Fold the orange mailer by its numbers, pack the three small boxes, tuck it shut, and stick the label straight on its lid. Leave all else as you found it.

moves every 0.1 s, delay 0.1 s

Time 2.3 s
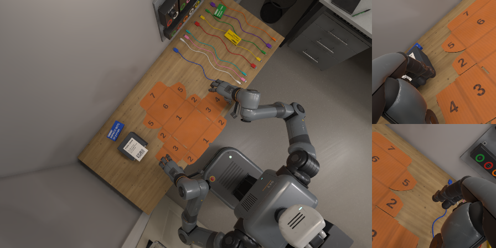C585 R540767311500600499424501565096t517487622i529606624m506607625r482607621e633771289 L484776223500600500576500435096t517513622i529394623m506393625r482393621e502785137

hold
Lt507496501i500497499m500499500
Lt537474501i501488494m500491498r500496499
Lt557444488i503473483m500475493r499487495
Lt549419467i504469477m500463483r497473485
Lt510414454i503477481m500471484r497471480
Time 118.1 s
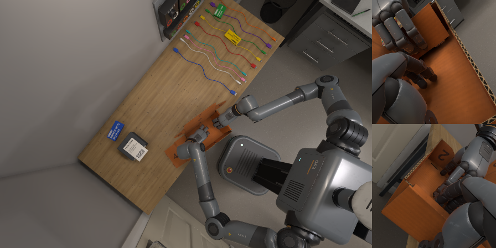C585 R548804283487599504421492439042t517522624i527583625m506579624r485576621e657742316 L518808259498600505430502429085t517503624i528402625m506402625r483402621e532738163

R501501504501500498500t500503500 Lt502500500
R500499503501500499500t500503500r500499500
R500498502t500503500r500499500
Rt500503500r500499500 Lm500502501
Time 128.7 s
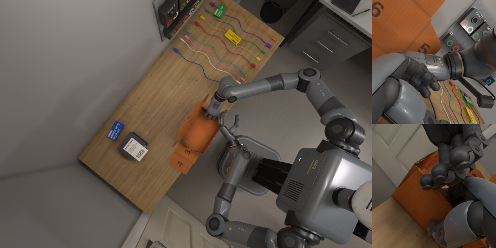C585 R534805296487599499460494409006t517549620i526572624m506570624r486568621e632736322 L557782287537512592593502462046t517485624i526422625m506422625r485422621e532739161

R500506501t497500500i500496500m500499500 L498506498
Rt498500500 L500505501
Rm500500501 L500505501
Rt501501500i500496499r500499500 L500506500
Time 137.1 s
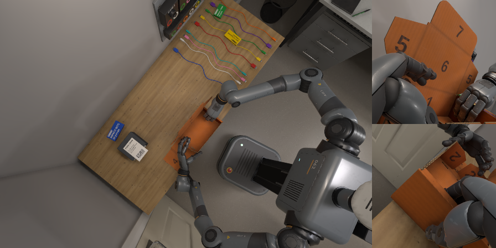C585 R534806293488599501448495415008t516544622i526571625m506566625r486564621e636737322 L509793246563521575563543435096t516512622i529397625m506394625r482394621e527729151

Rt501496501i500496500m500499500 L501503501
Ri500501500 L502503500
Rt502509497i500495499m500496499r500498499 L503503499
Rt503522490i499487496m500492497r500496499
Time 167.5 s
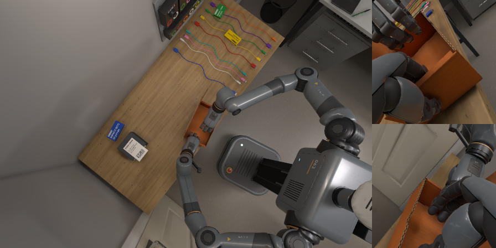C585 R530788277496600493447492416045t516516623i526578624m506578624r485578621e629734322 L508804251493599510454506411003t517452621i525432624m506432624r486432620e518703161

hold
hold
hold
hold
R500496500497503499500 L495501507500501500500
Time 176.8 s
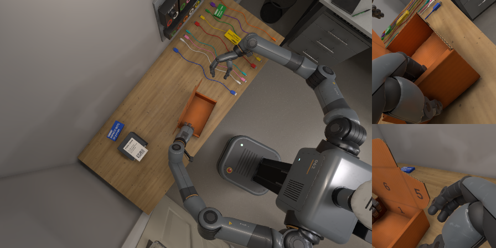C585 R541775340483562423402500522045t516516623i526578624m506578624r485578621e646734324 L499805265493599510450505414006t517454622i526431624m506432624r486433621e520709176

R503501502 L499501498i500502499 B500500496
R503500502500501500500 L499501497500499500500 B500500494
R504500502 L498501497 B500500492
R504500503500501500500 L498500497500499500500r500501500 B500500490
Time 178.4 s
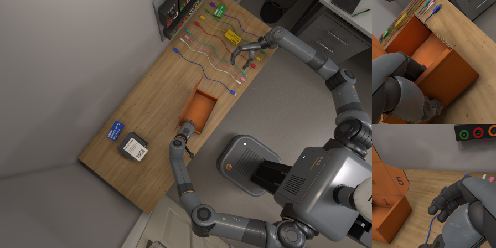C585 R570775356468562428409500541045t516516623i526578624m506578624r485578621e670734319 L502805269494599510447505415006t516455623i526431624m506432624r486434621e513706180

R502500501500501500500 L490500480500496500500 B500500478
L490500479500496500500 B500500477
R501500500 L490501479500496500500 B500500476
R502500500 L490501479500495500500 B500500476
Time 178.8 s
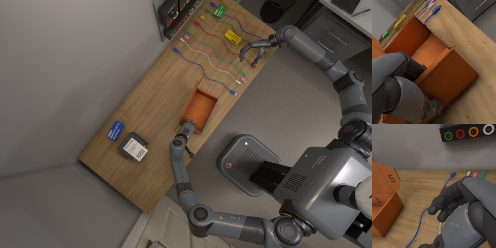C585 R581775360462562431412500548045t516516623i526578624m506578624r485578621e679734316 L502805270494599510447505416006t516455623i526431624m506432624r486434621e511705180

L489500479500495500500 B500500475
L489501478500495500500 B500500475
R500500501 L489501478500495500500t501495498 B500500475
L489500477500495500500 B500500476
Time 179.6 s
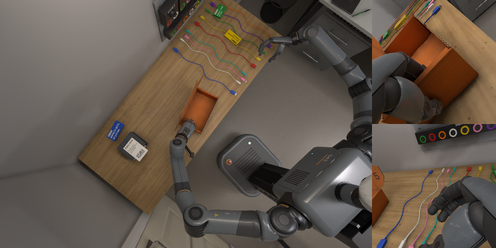C585 R605775367453562437420500560045t516516623i526578624m506578624r485578621e695734309 L502805270494599510446505416006t517454622i526431624m506432624r486434621e507702181

R499500500 L489501478500495500500 B500500477
L490501479500495500500 B500500478
R498500500 L490500479500496500500 B500500479
R497500500 L490501479500496500500 B500500480
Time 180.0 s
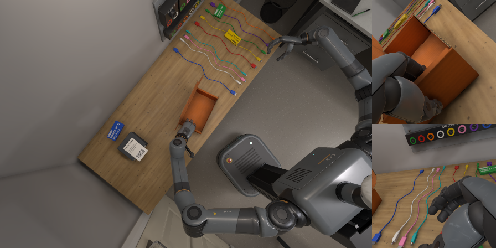C585 R616775368448562441424500565045t516516623i526578624m506578624r485578621e702734304 L502805270494599510447505416006t517454622i526431624m506432624r486434621e505701182

R497500499500499500500 L490501480500496500500 B500500481
R498499499 L490501481500496500500 B500500482
R498499500e500496502 L491501482500496500500 B500500483
R497500500 L491501482500496500500 B500500484
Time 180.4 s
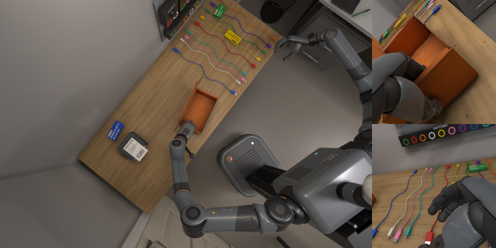C585 R623775369446562443427500568045t516516623i526578624m506578624r485578621e706734302 L501805269494599510447505415006t517454622i526431624m506432624r486434621e505700182

R497500500 L492501483500496500500 B500500485
R496500500500499500500 L493500485500497500500 B500500487
R496500500 L493500486499497500500 B500500488
R496500500 L493501487 B500500490
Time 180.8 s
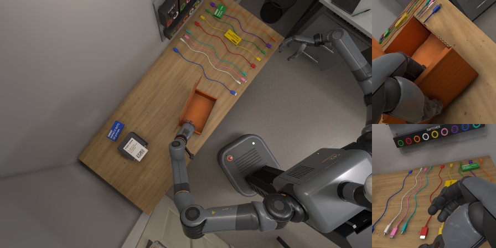C585 R630775369444562445430500571045t516516623i526578624m506578624r485578621e710733299 L501805268494599510448505415006t517454622i526431624m506432624r486434621e505698182

R497500499 L495501488500498500500 B500500491
R497500499500499500500 L496500490500498500500 B500500492
R496500500 L496500491500498500500 B500500494
R496500500 L496501493500498500500 B500500495
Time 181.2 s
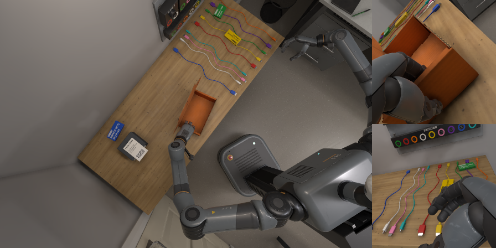C585 R632775369443562446431500572045t516516623i526578624m506578624r485578621e712733297 L500805267494599510449505414006t517454622i526431624m506432624r486434621e505697181

R496500500 L497501494
R496500500500499500500 L498500495500499500500 B500500498
R495499500 L499500496
R496499500 L499501497 B501500500
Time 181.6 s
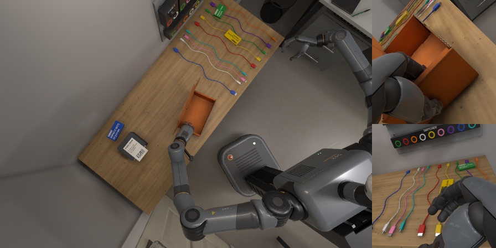C585 R632775369443562446431500572045t516516623i526578624m506578624r485578621e711734298 L500805265494599510449505414006t517454622i526431624m506432624r486434621e505697181

R497500500 L500501496 B503500501
L502500495 B504500501
L502501495 B505500501
L503501494 B507500500
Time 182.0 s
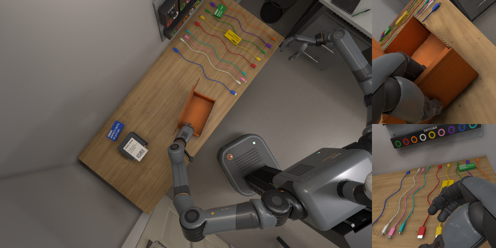C585 R630775370443562445431500572045t516516623i526578624m506578624r485578621e710734299 L500805265494599510449505414006t517454622i526431624m506432624r486434621e505697180

L504500493 B508500500
L504501493 B509500500
L505501492 B510500500
L505500490 B511500500
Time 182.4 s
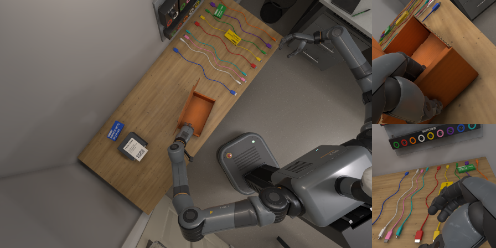C585 R628775374443562446431500572045t516516623i526578624m506578624r485578621e708734303 L500805265493599510449505414006t517454622i526431624m506432624r486434621e503696181

R500500500 L506501490t499496498i500503499m500502499 B512500500
L507501489 B513500500
L507500488 B514500499
L507500487 B515500499
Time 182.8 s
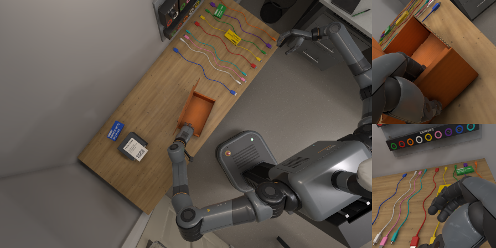C585 R626775378443562445431500572045t516516623i526578624m506578624r485578621e706734306 L500805265493599510450505414006t516454622i526431624m506433624r486434621e502695182

L507500487 B515500500
L507501487 B516500500
L508501486 B516500500
L508500485 B516500500
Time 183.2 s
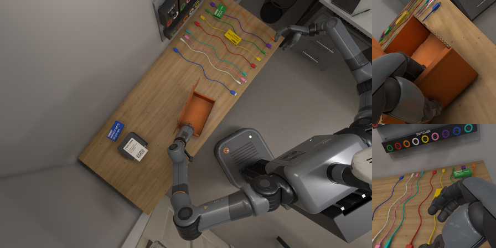C585 R622775385443562446431500572045t516516623i526578624m506578624r485578621e702734313 L499805265493599510450505414006t516455622i526431624m506433623r486434621e499692184

L509500485 B516500500
L508501485 B517500500
L508501486 B517500499
L508500486 B517500499
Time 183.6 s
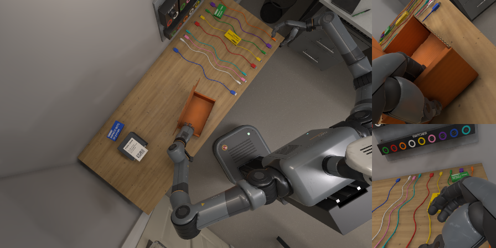C585 R619775390443562446431500572045t516516623i526578624m506578624r485578621e699734318 L500805265494599510450506414006t516454622i526431624m506433623r486434621e498691185

R501500500 L509501486t501495499i500502500m500501500 B517500499
R500500500 L508501486 B516500500
L508500486 B516500500
L508501486 B515500500
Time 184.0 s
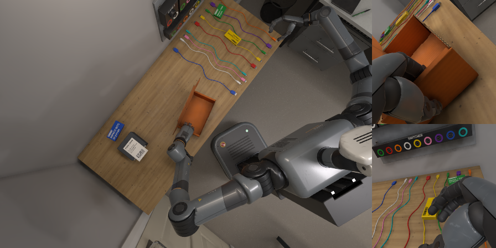C585 R615775397443562446431500572045t516516623i526578624m506578624r485578621e695734326 L500805265494599510449506414006t516454622i526431624m506432624r486434621e496687189

L508501487 B515500500
L507501487t501495498 B514500500
L507501488 B513500500
L506501489 B512500500
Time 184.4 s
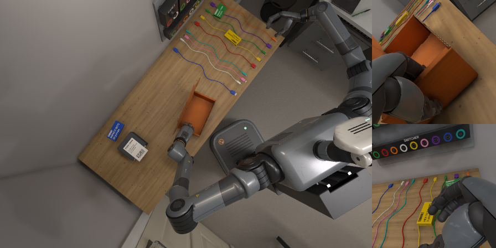C585 R612775403443562446431500572045t516516623i526578624m506578624r485578621e692734331 L500805265494599510449506414006t516454622i526431624m506432624r486434621e494684193

L506501490499500500500 B512500500
L505501490 B511500500
L504501492 B510500500
L504501493 B508500499
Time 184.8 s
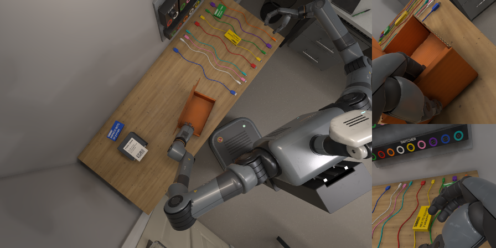C585 R610775407443562446431500572045t516516623i526578624m506578624r485578621e689734335 L500805265494599510449505414006t516454622i526431624m506432624r486434621e493682196

L503501494 B507500499
L503501495 B506500500
L502501496 B505500500
L501501497 B503500500
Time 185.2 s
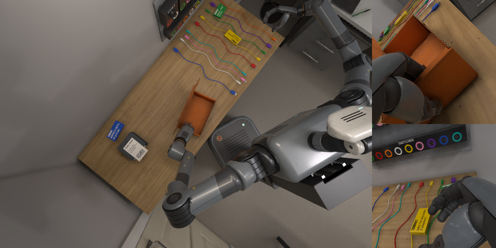C585 R609775409443562446431500572045t516516623i526578624m506578624r485578621e688734338 L500805265494599510449505414006t516454622i526431624m506432624r486434621e492680198

L501501499 B502500500
L500501499
B500500501
R498500500500499500500 B500500503
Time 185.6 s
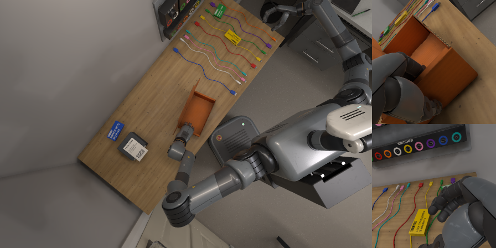C585 R608775410443562446431500572045t516516623i526578624m506578624r485578621e688734338 L500805265494599510449505414006t516454622i526431624m506432624r486434621e492680199

R496500500 L500501501 B500500505
R494500500500499500500 L499501502 B500500508
R494499499 L499501503500501500500 B500500510
R494499499500499500500 L500501504 B500500512
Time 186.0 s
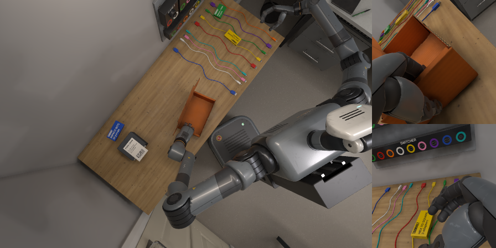C585 R603775410445561444429500570045t516516623i526578624m506578624r485578621e685734340 L499805264493599510450505413006t516454622i526430624m506432624r486434621e492681196

R494500499 L500501506500501500500 B500500513
R495500500500499500500 L501501508500502500500 B500500515
R496500500 L501501510500503500500 B500500516
R496500500 L501501511500503500500 B500500518
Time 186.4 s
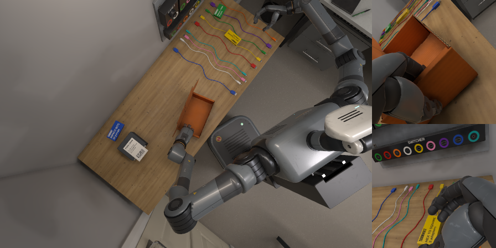C585 R595775409447561441425500566045t516516623i526578624m506578624r485578621e680734343 L499805263493599510452505413006t516454622i526430624m506432624r486434621e493682193

R496500499500499500500 L501501512500503500500 B500500519
R496500499 L502501514500503500500 B500500520
R496500499 L502501515500504500500 B500500521
R497500500 L503501516500504500500 B500500522
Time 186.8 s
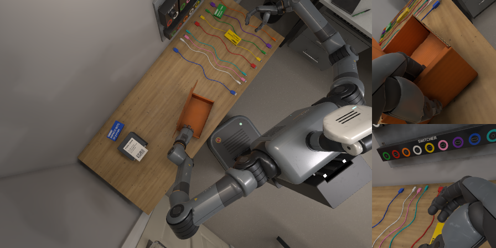C585 R584775407452561438421500561045t516516623i526578624m506578624r485578621e673734347 L499805262493599510452505412006t516454622i526430624m506432624r486434621e495686187

R497499500 L503501516500504500500 B500500523
R498500499500499499500 L503501517500504500500 B500500523
R498500499 L502501517500504500500 B500500523
L503500518500505499500 B500500524
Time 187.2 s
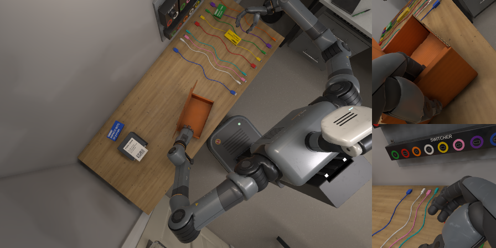C585 R571775405457562434416500555045t516516623i526578624m506578624r485578621e665734352 L499805262493599510453505412006t516454622i526430624m506432624r486434621e496689182

L503501518500505500500 B500500524
R499499500 L503501519500505500500 B500500524
L503500519500505500500 B500500523
R500500500 L503500519500504500500 B500500523
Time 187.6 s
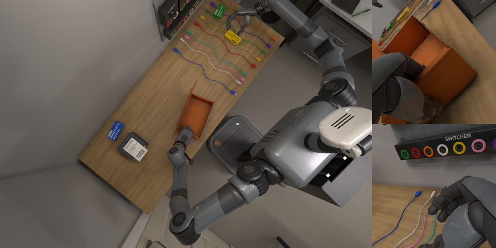C585 R558775401463562431412500548045t516516623i526578624m506578624r485578621e655734356 L499805261493599509452505412006t516454622i526430624m506432624r486434621e497693179

L503500519500504500500 B500500522
R501500500 L503501518500505500500 B500500522
R502500500 L503501518500505500500e490502516 B500500520
R503500501500501501500 L503500518500504500500e490501516 B500500519
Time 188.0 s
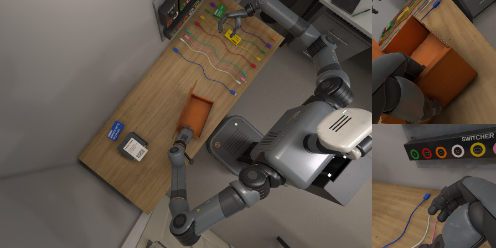C585 R548775397467562428409500542045t516516623i526578624m506578624r485578621e648734359 L499805262493599509452505412006t516454622i526430624m506432624r486434621e497695178

R503500502 L503500517500504500500 B500500518
R503500502 L504500516500504499500 B500500517
R503500501 L503500515500504499500 B500500515
R503500501500501499500 L502501514500503500500 B500500513
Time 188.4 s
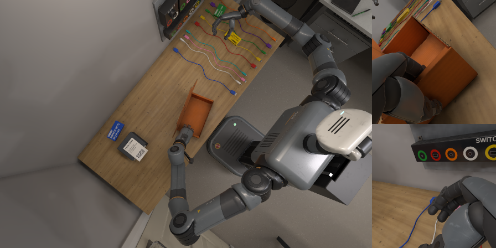C585 R541775394470561427407500538045t516516623i526578624m506578624r485578621e643734360 L499805263494599509451505413006t517454622i526430624m506432624r486434621e497696178

R504500502 L502500513500503501500 B500500512
R504500502 L503500511500503500500 B500500510
R504500502500501501500 L502500509500503500500 B500500508
R505500502 L501500508 B500500506
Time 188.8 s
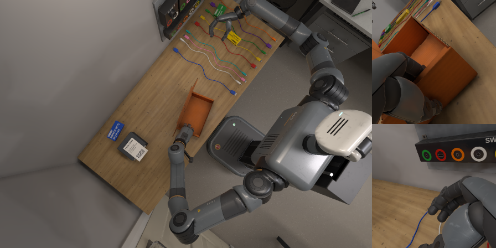C585 R538775393471562427407500536045t516516623i526578624m506578624r485578621e640734361 L499805264493599509450505413006t517454622i526430624m506432624r486434621e497696178

R505500502500501500500 L502500507500501500500 B500500504
R505500502 L502500505500501500500
R505500502 L501500504500501500500
R504500502500501500500 L501500503500501500500
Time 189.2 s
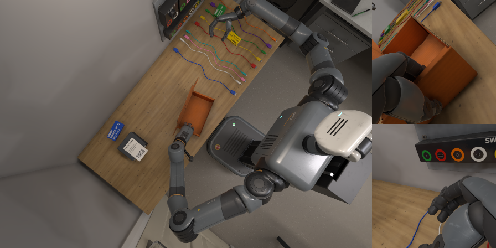C585 R539775393471562427407500536045t516516623i526578624m506578624r485578621e641734361 L499805266493599509450505414006t517454622i526430624m506432624r486434621e496697180

R503500501 L500500502
R502500501 L500500501
hold
hold
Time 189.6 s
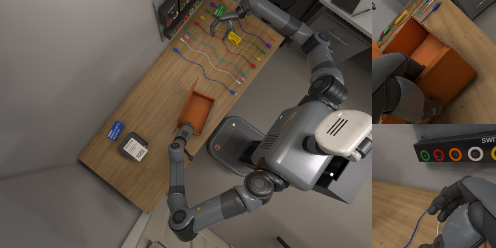C585 R540775394471562427407500537045t516516623i526578624m506578624r485578621e642734361 L500805266494599509449505414006t517454622i526430624m506432624r486434621e496697180

R500500500
Lt502487495i500509498m500504499r500502500
L498500502t504477488i499515496m500508498r500503499
L491500512500501500500t505471483i499519494m500510497r500504499
L482500523
L478500528500501500500r500504499
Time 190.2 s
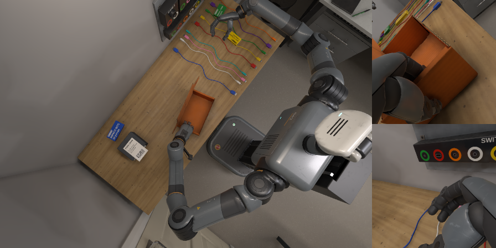C585 R540775394471562427407500537045t516516623i526578624m506578624r485578621e642734361 L497805270494599510448505415003t516452622i525432624m506433624r486435621e494698185

L477499529500502500500r500505499
L478499528
L478499527500501500500
L478500527500501501500r500503499
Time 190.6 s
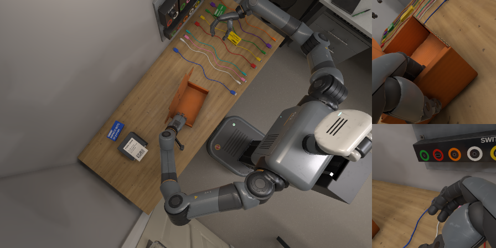C585 R540775394471562427407500537045t516516623i526578624m506578624r485578621e642734361 L487805282494599510446505416003t516452622i525432624m506433624r486435622e491700197

L478500528500502501500
L478500528
L478499528500501500500
L478499528500501500500r500505499
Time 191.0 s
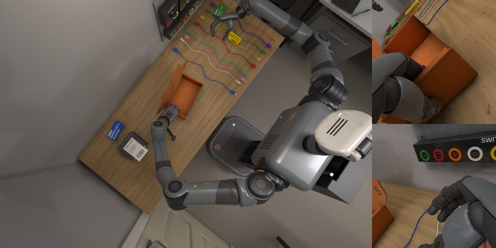C585 R540775394471562427407500537045t516516623i526578624m506578624r485578621e642734361 L477805294494599510444505417003t516452622i525432624m506433624r486434621e489704209

L478500528500502500500
L479500527
L480500525500501501500i499518494r500503499
L487500516
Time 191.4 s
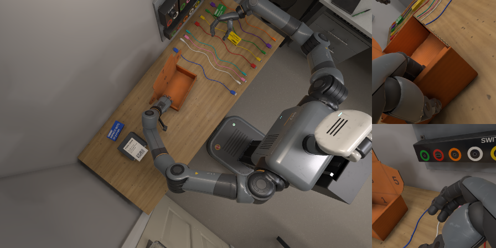C585 R540775394471562427407500537045t516516623i526578624m506578624r485578621e642734361 L468805306495599510442505419003t516452622i525432624m506433624r486435622e491710223

hold
Lr500504499
hold
hold
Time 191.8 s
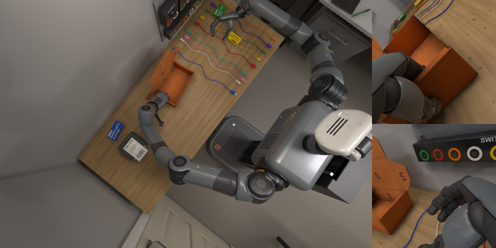C585 R540775394471562427407500537045t516516623i526578624m506578624r485578621e642734361 L465805309494599510442505419003t516452622i525432624m506433624r486435622e492711225

hold
L501499500
L502499499
hold
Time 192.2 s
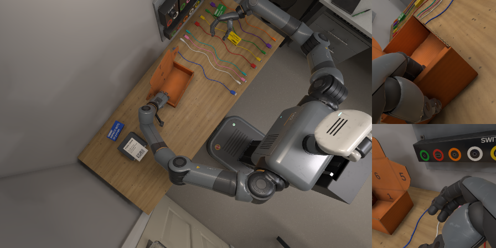C585 R540775394471562427407500537045t516516623i526578624m506578624r485578621e642734361 L466805309494599510442505419003t516452622i525432624m506433624r486435621e492711225

hold
hold
L500500499500504500500
L500499499500508500500
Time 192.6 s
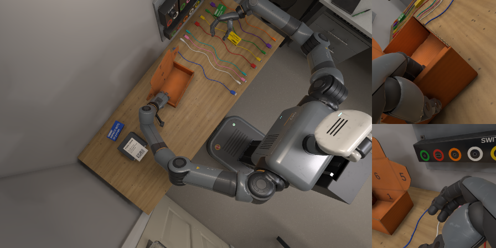C585 R540775394471562427407500537045t516516623i526578624m506578624r485578621e642734361 L466805309494599510441505419003t516452622i525432624m506433624r486435621e492711225

L500500500500509500500
L500500501500509500500
hold
L501500500500502500500
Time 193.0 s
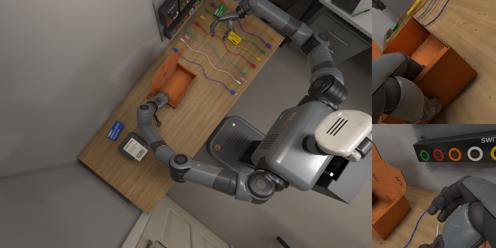C585 R540775394471562427407500537045t516516623i526578624m506578624r485578621e642734361 L466805309496599511432505427003t516452622i526431624m506433624r486435621e493713228

hold
hold
Lt504479489i499514496m500507497r500502499
Lt501493497i500505499m500503499r500501500
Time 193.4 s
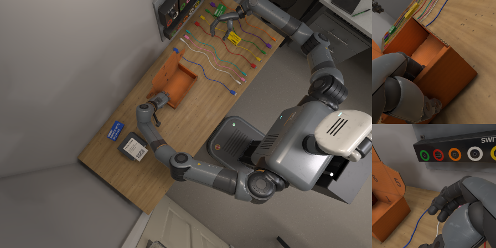C585 R540775394471562427407500537045t516516623i526578624m506578624r485578621e642734361 L466805309496599511431505428003t516452622i525431624m506433624r486435621e493713228

Lt500501500i500499500m500499500r500499500
Lt500501500i500499500
Lt500501500i500498500m500498500r500498500
Lt500501500i500498500m500498500r500497500
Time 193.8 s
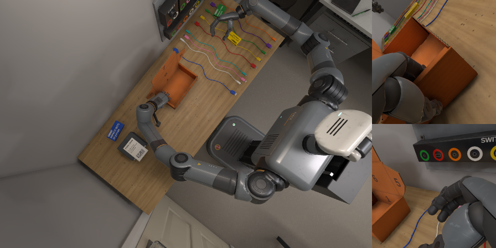C585 R540775394471562427407500537045t516516623i526578624m506578624r485578621e642734361 L466805309496599511431505428008t516455622i526430624m506432624r486434622e493713228

Lt500508500i501494500m500494500r499494500
Lt500523500i501489500m500489500r499490500
Lt500526501i501486500m500486500r499489500
Lt500520501i501492500m500491500r499493499
